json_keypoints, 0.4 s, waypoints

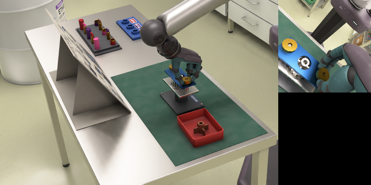R 554 47 115, 0 0 -100, -99 -16 0, 21, tips 13 28 123, 25 62 125, 6 65 125, -10 43 56, -22 42 51. Base. Camera 1104 1180 903, -27 -79 -55, -92 38 -10
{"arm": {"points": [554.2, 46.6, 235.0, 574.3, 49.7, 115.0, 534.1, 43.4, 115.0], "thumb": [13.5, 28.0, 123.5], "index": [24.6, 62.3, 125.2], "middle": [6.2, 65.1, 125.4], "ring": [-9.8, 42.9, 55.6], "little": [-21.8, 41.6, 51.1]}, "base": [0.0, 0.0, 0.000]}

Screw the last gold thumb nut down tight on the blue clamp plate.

{"arm": {"points": [554.2, 47.2, 235.3, 576.6, 50.5, 115.4, 532.0, 43.7, 115.3], "thumb": [13.4, 24.3, 123.7], "index": [24.3, 65.6, 125.3], "middle": [6.2, 68.4, 125.9], "ring": [-9.9, 43.1, 55.2], "little": [-21.2, 41.1, 51.7]}, "base": [0.2, 0.0, 0.000]}
